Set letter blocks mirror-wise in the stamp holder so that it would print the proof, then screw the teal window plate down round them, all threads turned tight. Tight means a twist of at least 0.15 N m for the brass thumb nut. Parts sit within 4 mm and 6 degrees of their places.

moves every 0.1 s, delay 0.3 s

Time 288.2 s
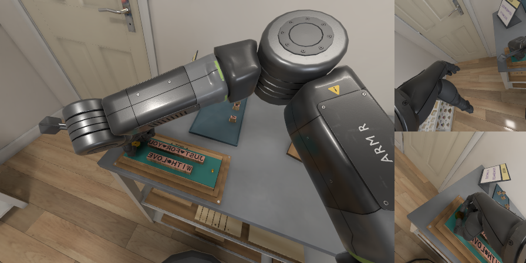C549 R460594317500600500506500600009t517530607i518564608m507545570r490542562l479541557e534523304 L404532279500600500519500402096t515512623i521394624m504394625r487393622l472396602e374516192 E488535

Rt491500500i509500500
Rt487502500i511497500
Rt489502500i510496500
Rt495504500i504495500
Rt501506500i498493499
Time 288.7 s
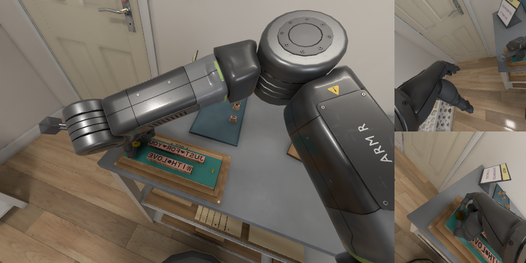C549 R460594317500600500506500600014t513527606i524567608m507545570r490542562l479541557e534524304 L404532279500600500519500402096t515512623i521394624m504394625r487393622l472396602e374516192 E488535

Rt505508499i495491498
Rt506506499
Ri496495498
Rt506504498i496496497
Rt506504498i495496497
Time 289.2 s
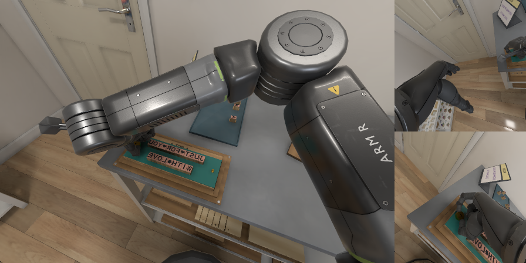C549 R460594317500600500506500600004t507533607i529560608m507545570r490542562l479541557e534524304 L404532279500600500519500402096t515512623i521394624m504394625r487393622l472396602e374516192 E488535

Rt507504498i495496497
Rt507503498i494495497
Rt508504497i495494497
Rt507504497i496494497
hold
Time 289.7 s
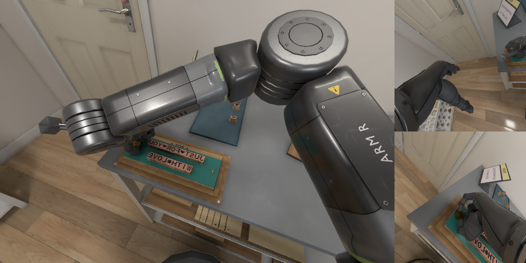C549 R460594317500600500506500600007t512532608i524563609m507545570r490542562l479541557e534523304 L404532279500600500519500402096t515512623i521394624m504394625r487393622l472396602e374516192 E488535

Rt503498499i498499499
Rt502497499i498502499
Rt502496499i499504499
Rt499498500i502503500
Rt493499500i506501500
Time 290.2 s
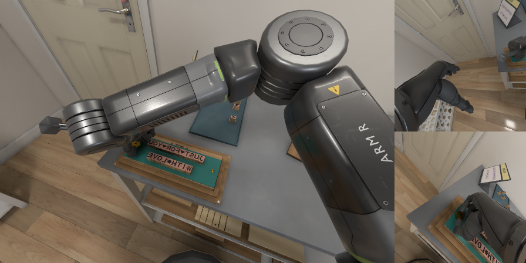C549 R460594317500600500506500600010t518529607i518564608m507545570r490542562l479541557e534523304 L404532279500600500519500402096t515512623i521394624m504394625r487393622l472396602e374516192 E488535

Rt488501500i510498500
Rt488502500i511496500
Rt493503500i507495499
Rt499506500i501494499
Rt503508499i496492498
